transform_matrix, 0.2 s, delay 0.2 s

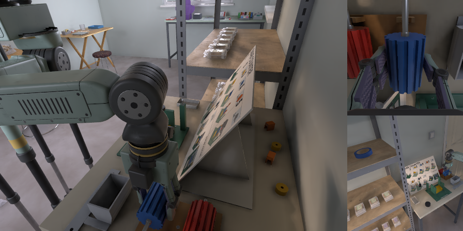R 680 -367 71, 0 0 -100, -98 21 0, 55. Base. Camera 765 -600 435, -15 83 -54, 99 14 -5
matrix: -0.208 -0.978 0.000 0.680 -0.978 0.208 -0.001 -0.367 0.001 0.000 -1.000 0.071; gripper: 0.055
base: 0.000 0.000 0.000

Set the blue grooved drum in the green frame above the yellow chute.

matrix: -0.208 -0.978 0.000 0.680 -0.978 0.208 0.000 -0.317 0.000 0.000 -1.000 0.156; gripper: 0.047
